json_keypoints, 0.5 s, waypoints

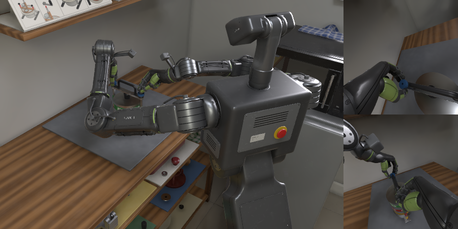R 434 243 234, 2 72 -70, 100 -2 1, 0, tips 16 41 124, 24 50 125, 6 48 123, -10 42 61, -21 41 55. L 565 331 218, 0 0 -100, -96 29 0, 26, tips 15 -26 125, 24 -67 126, 6 -67 126, -10 -40 66, -22 -39 59. Base. Camera -716 611 933, 76 -33 -56, -37 -93 5
{"right": {"points": [431.5, 156.7, 318.0, 424.0, 242.9, 234.2, 444.0, 242.5, 234.4], "thumb": [15.6, 40.9, 124.1], "index": [23.8, 50.1, 125.0], "middle": [6.3, 48.5, 123.3], "ring": [-9.9, 41.5, 60.7], "little": [-21.2, 40.7, 54.8]}, "left": {"points": [564.5, 330.9, 338.5, 542.7, 337.5, 218.4, 586.5, 324.3, 218.5], "thumb": [15.1, -26.3, 124.5], "index": [24.0, -67.0, 125.6], "middle": [6.0, -67.1, 125.5], "ring": [-10.2, -40.3, 65.8], "little": [-21.5, -39.5, 59.3]}, "base": [0.0, 0.0, 0.000]}

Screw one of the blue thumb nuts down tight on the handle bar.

{"right": {"points": [431.6, 157.2, 310.8, 423.3, 242.6, 226.3, 443.7, 242.1, 226.3], "thumb": [16.6, 43.9, 123.1], "index": [22.9, 48.3, 124.1], "middle": [6.1, 48.7, 124.3], "ring": [-10.0, 41.7, 60.6], "little": [-20.7, 40.6, 55.0]}, "left": {"points": [564.8, 330.3, 337.6, 553.3, 334.2, 217.6, 576.3, 326.6, 217.6], "thumb": [16.5, -47.0, 118.9], "index": [22.1, -56.2, 123.1], "middle": [6.0, -57.1, 121.9], "ring": [-10.2, -40.3, 62.8], "little": [-21.0, -39.5, 56.3]}}
